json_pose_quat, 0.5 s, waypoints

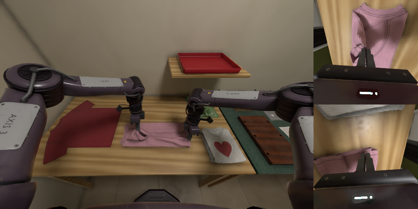R 441 -197 48, -26 0 -97, -97 0 26, 2. L 481 113 93, -25 0 -97, 97 0 -25, 2. Base. Head 0 45. Camera 138 -1 642, 70 0 -71, 0 -100 0
{"right": {"position": [0.441, -0.197, 0.048], "rotation": [0.091, 0.701, -0.702, -0.092], "gripper": 0.002}, "left": {"position": [0.481, 0.113, 0.093], "rotation": [0.091, -0.700, -0.702, 0.091], "gripper": 0.002}, "base": [0.000, 0.000, 0.000], "head": [0.001, 0.787]}

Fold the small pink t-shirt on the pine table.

{"right": {"position": [0.453, -0.197, 0.032], "rotation": [0.113, 0.698, -0.698, -0.115], "gripper": 0.004}, "left": {"position": [0.511, 0.113, 0.048], "rotation": [0.111, -0.697, -0.699, 0.111], "gripper": 0.000}, "base": [0.001, 0.001, 0.000]}
